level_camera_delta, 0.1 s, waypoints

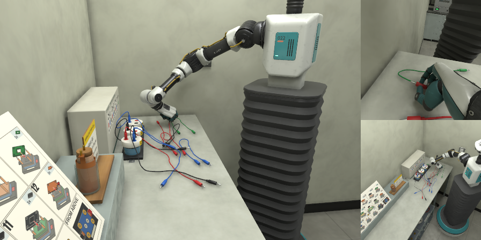R -60 493 1430, 2 87 49, 100 0 -4, 0, tips 19 35 106, 19 55 109, 7 44 64, -10 42 57, -21 40 52. Base. Camera 512, 0 33 95, 100 0 0

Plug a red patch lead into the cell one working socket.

R500462490508510501500t500515492i504484490m500501499r500500499l500501499 B500500501
